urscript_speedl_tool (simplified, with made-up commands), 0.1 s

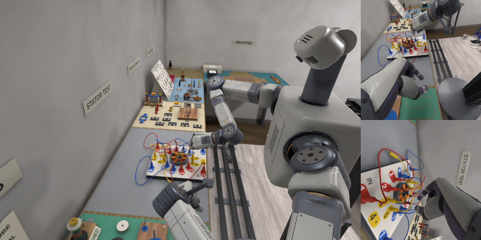R 89 602 818, -24 70 68, -96 -6 -27, 6, tips 13 32 124, 17 62 126, 7 44 69, -10 41 62, -22 40 56. L 80 588 475, 49 87 9, 18 0 -98, 8, tips 15 -31 125, 15 -63 125, 6 -43 74, -10 -40 66, -21 -39 59. Base. Camera 744, 2 48 88, 100 -3 0

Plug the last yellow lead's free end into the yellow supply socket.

right: speedl(in_tool([0.051, -0.041, 0.036, -0.44, -0.02, -0.46]), a=5)
right: rq_move(227)
right: set_thumb([0.000, 0.000, 0.000])
right: set_index([0.000, 0.000, 0.000])
right: set_middle([0.000, 0.000, 0.000])
right: set_ring([0.001, 0.002, 0.012])
right: set_little([-0.001, -0.001, 0.009])
left: speedl(in_tool([0.000, 0.000, 0.000, 0.00, 0.00, 0.00]), a=5)
left: rq_move(235)
left: set_thumb([0.000, 0.000, 0.000])
left: set_index([0.000, 0.000, 0.000])
left: set_middle([0.000, 0.000, 0.000])
left: set_ring([0.000, 0.000, 0.000])
left: set_little([0.000, 0.000, 0.000])
set_base([0.000, 0.000, 0.00])
